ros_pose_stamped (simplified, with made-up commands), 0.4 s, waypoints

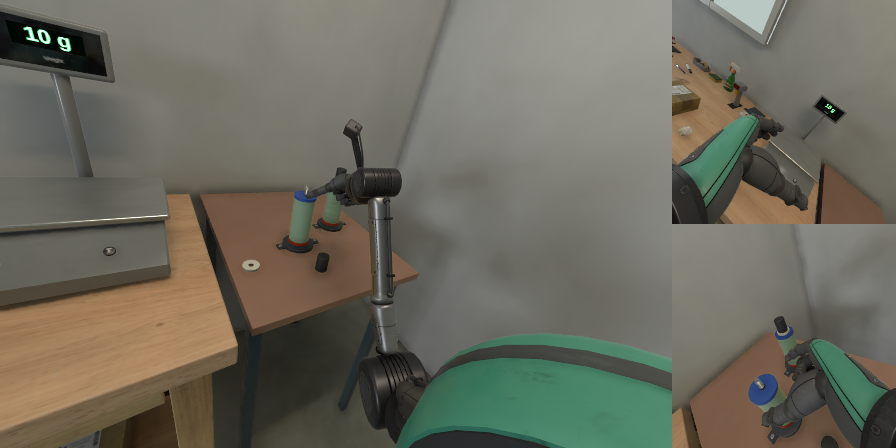R 575 -512 187, 81 11 -57, 14 -99 1, 60, tips 15 -5 125, 15 97 125, 6 43 74, -10 40 66, -22 39 60. L 486 89 374, 53 -77 -36, -83 -55 -5, 96, tips 15 12 123, 21 -106 124, 4 -106 125, -13 -107 122, -28 -104 102. Head -48 17. Camera 187 -70 400, 54 -71 -45, -72 -67 20
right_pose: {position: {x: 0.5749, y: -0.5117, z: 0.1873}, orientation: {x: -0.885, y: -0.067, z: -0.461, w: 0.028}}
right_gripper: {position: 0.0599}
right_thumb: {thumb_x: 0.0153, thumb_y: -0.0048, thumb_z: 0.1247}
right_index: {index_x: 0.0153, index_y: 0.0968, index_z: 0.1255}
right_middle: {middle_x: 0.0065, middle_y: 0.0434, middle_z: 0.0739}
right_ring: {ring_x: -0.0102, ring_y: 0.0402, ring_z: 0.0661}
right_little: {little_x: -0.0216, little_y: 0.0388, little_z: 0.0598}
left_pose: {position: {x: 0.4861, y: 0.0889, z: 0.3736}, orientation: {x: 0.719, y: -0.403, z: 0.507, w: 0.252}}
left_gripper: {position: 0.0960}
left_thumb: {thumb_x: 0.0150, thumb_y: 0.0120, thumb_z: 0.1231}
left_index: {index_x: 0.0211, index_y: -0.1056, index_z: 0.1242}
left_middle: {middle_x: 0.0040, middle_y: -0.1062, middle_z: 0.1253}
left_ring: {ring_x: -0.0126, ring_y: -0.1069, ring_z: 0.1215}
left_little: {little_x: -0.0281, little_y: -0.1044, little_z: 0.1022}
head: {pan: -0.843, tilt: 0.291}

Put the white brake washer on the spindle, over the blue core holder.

right_pose: {position: {x: 0.5458, y: -0.4890, z: 0.1799}, orientation: {x: -0.909, y: -0.120, z: -0.398, w: 0.024}}
right_gripper: {position: 0.0342}
right_thumb: {thumb_x: 0.0153, thumb_y: 0.0153, thumb_z: 0.1072}
right_index: {index_x: 0.0153, index_y: 0.0799, index_z: 0.1101}
right_middle: {middle_x: 0.0065, middle_y: 0.0440, middle_z: 0.0733}
right_ring: {ring_x: -0.0104, ring_y: 0.0408, ring_z: 0.0653}
right_little: {little_x: -0.0213, little_y: 0.0387, little_z: 0.0598}
left_pose: {position: {x: 0.4859, y: 0.0890, z: 0.3736}, orientation: {x: 0.719, y: -0.402, z: 0.507, w: 0.252}}
